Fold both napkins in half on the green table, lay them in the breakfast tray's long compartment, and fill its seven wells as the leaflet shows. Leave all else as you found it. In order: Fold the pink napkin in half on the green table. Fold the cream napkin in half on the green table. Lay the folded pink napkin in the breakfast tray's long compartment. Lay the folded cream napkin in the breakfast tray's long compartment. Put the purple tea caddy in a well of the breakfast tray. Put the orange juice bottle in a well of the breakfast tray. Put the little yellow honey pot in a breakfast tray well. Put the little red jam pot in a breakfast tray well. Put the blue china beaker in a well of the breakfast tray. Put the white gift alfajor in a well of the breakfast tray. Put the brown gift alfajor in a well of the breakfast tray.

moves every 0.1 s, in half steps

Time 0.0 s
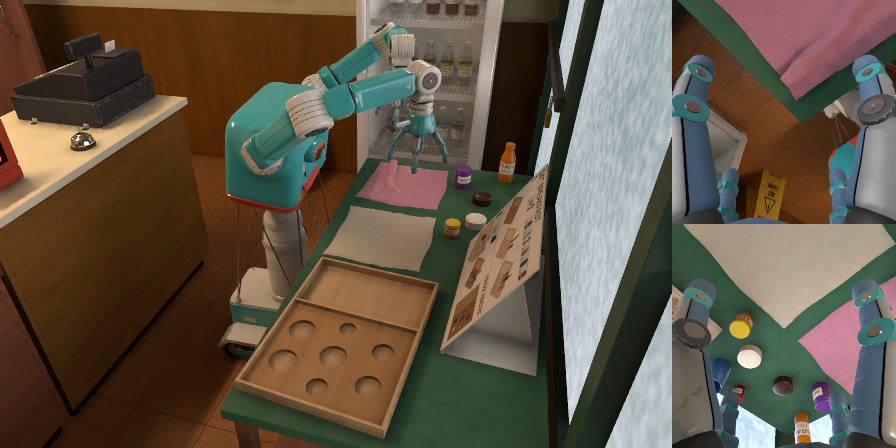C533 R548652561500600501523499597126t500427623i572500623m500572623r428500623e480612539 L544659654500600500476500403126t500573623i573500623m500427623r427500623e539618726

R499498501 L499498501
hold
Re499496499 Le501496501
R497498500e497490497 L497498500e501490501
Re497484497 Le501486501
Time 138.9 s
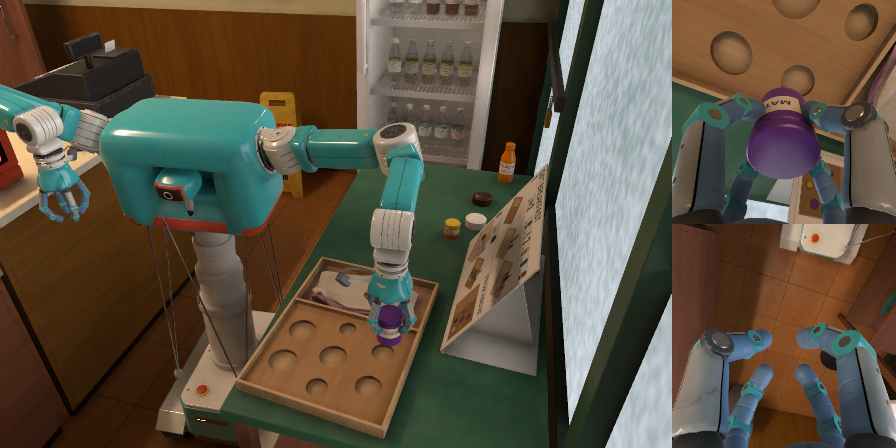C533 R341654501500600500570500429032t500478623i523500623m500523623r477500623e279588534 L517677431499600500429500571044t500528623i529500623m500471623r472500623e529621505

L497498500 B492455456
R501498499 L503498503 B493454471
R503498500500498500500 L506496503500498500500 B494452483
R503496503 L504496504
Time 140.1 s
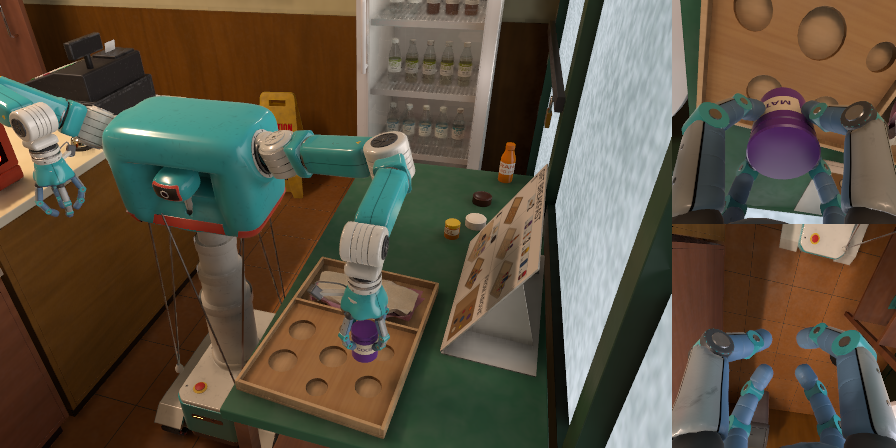C533 R337654506500600500565500424032t500478623i523500623m500523623r477500623e278588547 L507677424500600500435500576044t500528623i529500623m500471623r472500623e523621495

hold
B500500500
L500502497
L502508493
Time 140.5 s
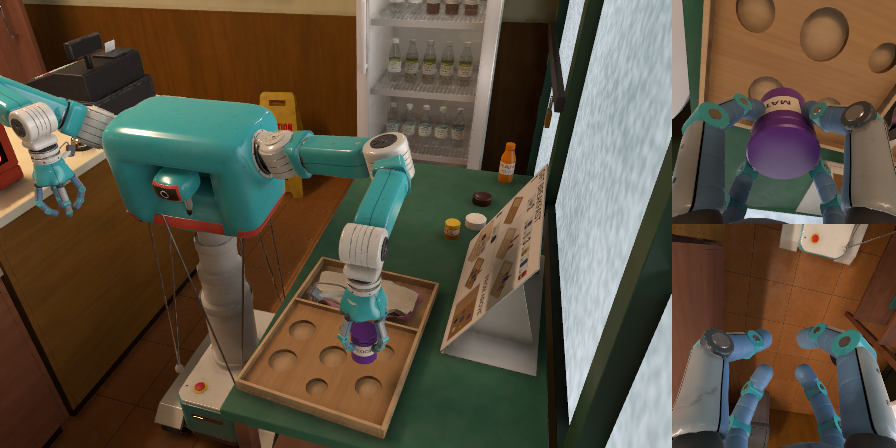C533 R337654506500600500565500424032t500478623i523500623m500523623r477500623e278588547 L507678422499600500435500576044t500528623i529500623m500471623r472500623e523621494

L508518485
L510526478
L510534475
L507538481
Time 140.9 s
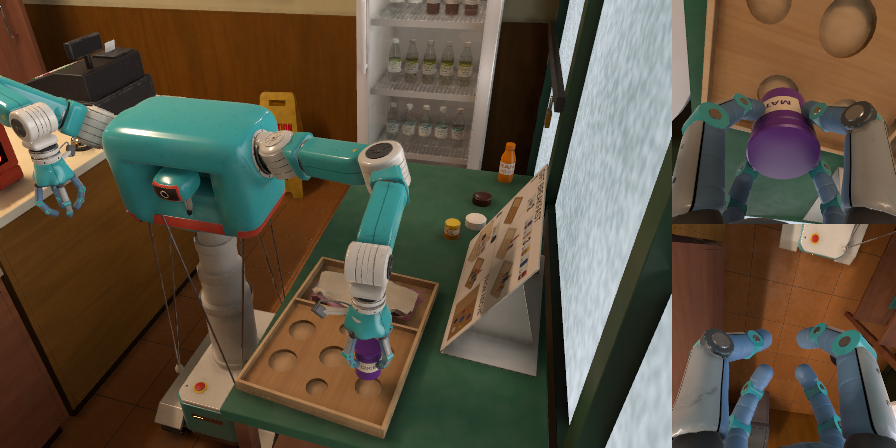C533 R337654506500600500565500424032t500478623i523500623m500523623r477500623e278588547 L509685418500600500435500576044t500528623i529500623m500471623r472500623e521624490

L505530490
L503516497
L501506501
hold
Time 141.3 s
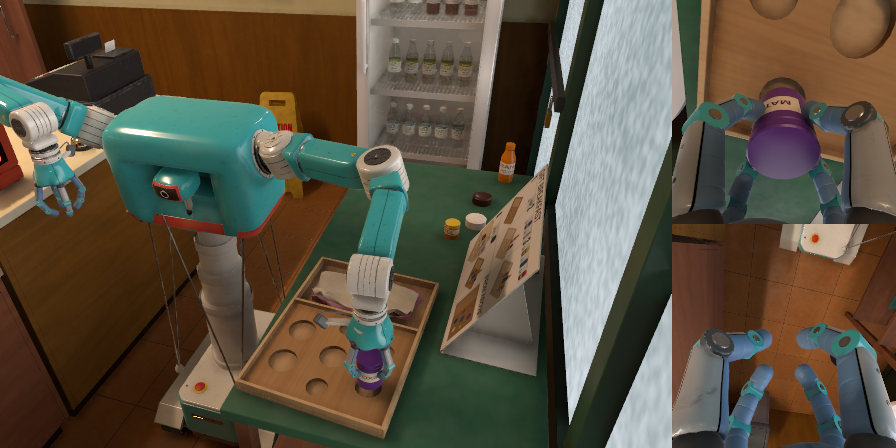C533 R337654506500600500565500424032t500478623i523500623m500523623r477500623e278588547 L509689417500600500435500576044t500528623i529500623m500471623r472500623e520626488

hold
hold
R501498501
hold
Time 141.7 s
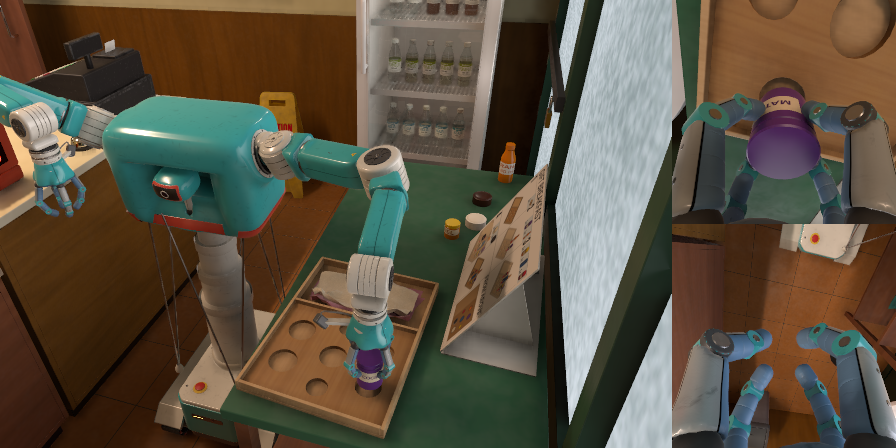C533 R337654506500600500565500424032t500478623i523500623m500523623r477500623e278588547 L509689417500600500435500576044t500528623i529500623m500471623r472500623e520626489

L500496500
L500494500
hold
hold
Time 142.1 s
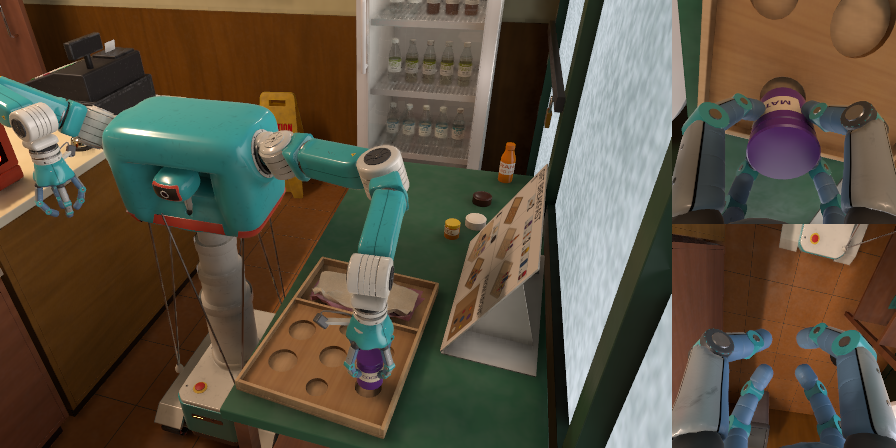C533 R337654506500600500565500424032t500478623i523500623m500523623r477500623e278588547 L509689417500600500435500576044t500528623i529500623m500471623r472500623e520626489

hold
L499500501
L497502500
L494506500501500499500
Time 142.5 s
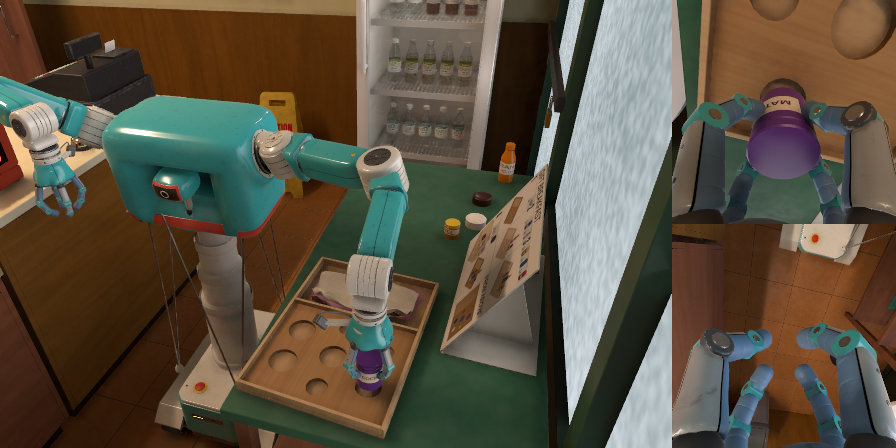C533 R337654506500600500565500424032t500478623i523500623m500523623r477500623e278588547 L509689417500600500435500576044t500528623i529500623m500471623r472500623e520626488

R500496503 L496508501
L499508501
L500508503
L500508503
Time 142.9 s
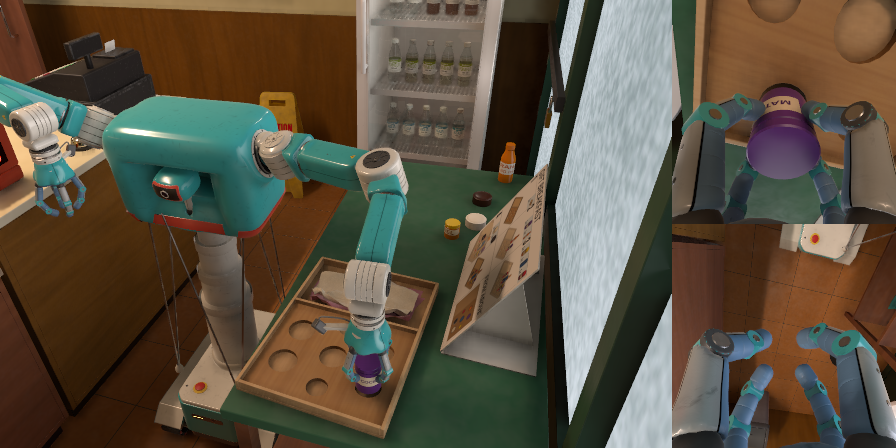C533 R337654506500600500565500424032t500478623i523500623m500523623r477500623e278588547 L508692417500600500434500576044t500528623i529500623m500471623r472500623e519627488

L499508501
L500508500
L501508501
L501508501
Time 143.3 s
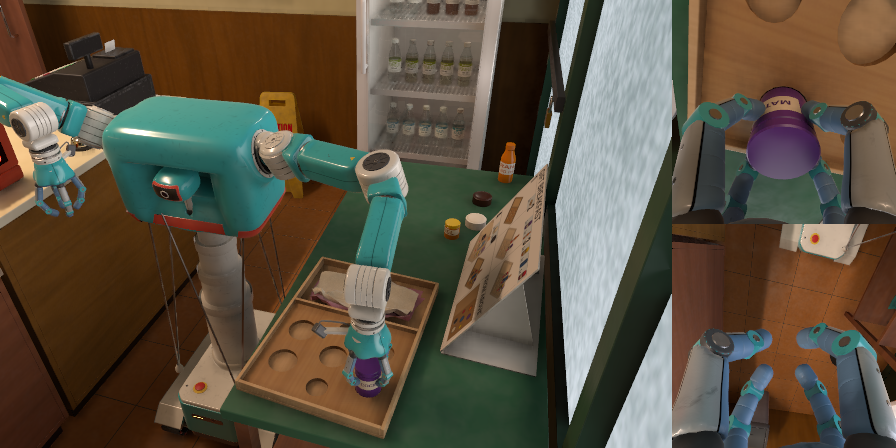C533 R337654506500600500565500424032t500478623i523500623m500523623r477500623e278588547 L508694417500600500434500576044t500528623i529500623m500471623r472500623e519628487

L499508501
L499508501
L500508503
L501506501
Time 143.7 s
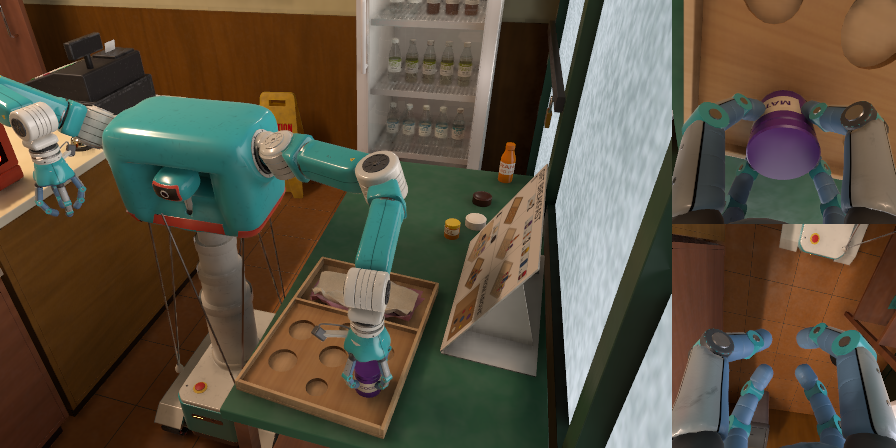C533 R337654506500600500565500424032t500478623i523500623m500523623r477500623e278588547 L508696417500600500434500576044t500528623i529500623m500471623r472500623e519629487

L501496501
Lt500484493m499523491
hold
hold
